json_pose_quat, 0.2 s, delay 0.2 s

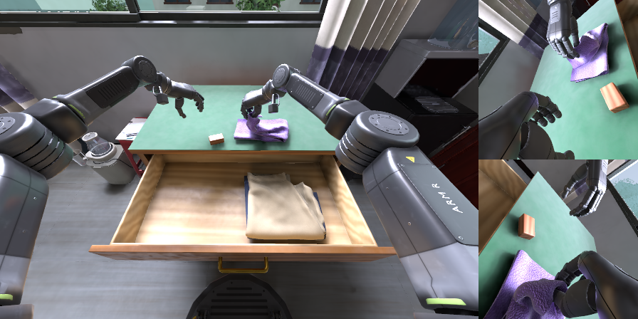R 746 -49 231, 27 -3 -96, 29 96 5, 1, tips 17 44 122, 19 61 126, 5 58 125, -13 52 122, -27 55 109. L 736 192 266, 22 2 -98, -54 84 -10, 54, tips 15 -12 124, 21 -82 125, 4 -82 125, -13 -82 121, -27 -84 109. Base. Head 0 39. Camera 171 1 632, 65 0 -76, 0 -100 0
{"right": {"position": [0.746, -0.049, 0.231], "rotation": [0.136, 0.149, 0.979, 0.004], "gripper": 0.001, "thumb": [0.017, 0.044, 0.122], "index": [0.019, 0.061, 0.126], "middle": [0.005, 0.058, 0.125], "ring": [-0.013, 0.052, 0.122], "little": [-0.027, 0.055, 0.109]}, "left": {"position": [0.736, 0.192, 0.266], "rotation": [0.109, -0.284, 0.952, -0.020], "gripper": 0.054, "thumb": [0.015, -0.012, 0.124], "index": [0.021, -0.082, 0.125], "middle": [0.004, -0.082, 0.125], "ring": [-0.013, -0.082, 0.121], "little": [-0.027, -0.084, 0.109]}, "base": [0.000, 0.000, 0.000], "head": [0.000, 0.680]}

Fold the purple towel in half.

{"right": {"position": [0.747, -0.045, 0.224], "rotation": [0.138, 0.149, 0.979, 0.005], "gripper": 0.000, "thumb": [0.022, 0.079, 0.100], "index": [0.020, 0.035, 0.114], "middle": [0.005, 0.045, 0.119], "ring": [-0.013, 0.053, 0.122], "little": [-0.027, 0.056, 0.109]}, "left": {"index": [0.021, -0.081, 0.125], "middle": [0.004, -0.081, 0.125]}}
